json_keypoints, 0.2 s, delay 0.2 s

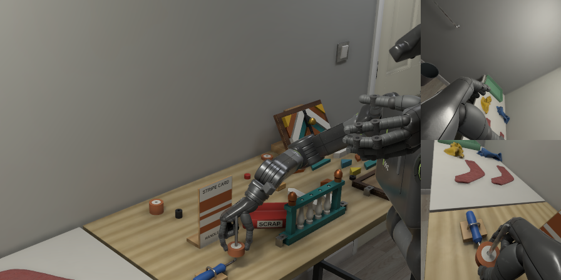R 463 -48 71, -1 35 -94, 100 3 0, 28, tips 15 16 124, 15 72 125, 6 45 63, -10 43 56, -22 42 51. L 292 433 626, 90 -43 -9, -40 -90 19, 96, tips 15 12 123, 21 -106 124, 4 -106 125, -13 -107 122, -28 -104 102. Base. Camera 549 1321 942, -1 -93 -37, -100 1 0
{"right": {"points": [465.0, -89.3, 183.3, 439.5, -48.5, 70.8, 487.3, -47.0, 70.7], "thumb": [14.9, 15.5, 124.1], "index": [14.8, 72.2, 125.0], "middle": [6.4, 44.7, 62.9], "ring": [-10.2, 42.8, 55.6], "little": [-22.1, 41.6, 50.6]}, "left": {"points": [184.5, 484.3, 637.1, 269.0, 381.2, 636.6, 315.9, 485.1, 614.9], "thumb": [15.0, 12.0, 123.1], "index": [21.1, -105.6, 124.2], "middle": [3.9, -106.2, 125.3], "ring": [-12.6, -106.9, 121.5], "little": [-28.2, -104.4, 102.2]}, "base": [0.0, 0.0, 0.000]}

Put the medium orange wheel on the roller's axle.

{"right": {"points": [465.0, -90.5, 190.1, 437.7, -49.6, 77.5, 490.1, -48.5, 77.5], "thumb": [15.3, 11.8, 124.2], "index": [14.8, 74.5, 125.2], "middle": [6.4, 44.7, 62.8], "ring": [-10.5, 42.2, 56.2], "little": [-21.5, 41.7, 51.4]}, "left": {"points": [184.6, 484.2, 637.1, 269.1, 381.2, 636.5, 316.0, 485.1, 615.0]}, "base": [0.0, -0.1, 0.000]}
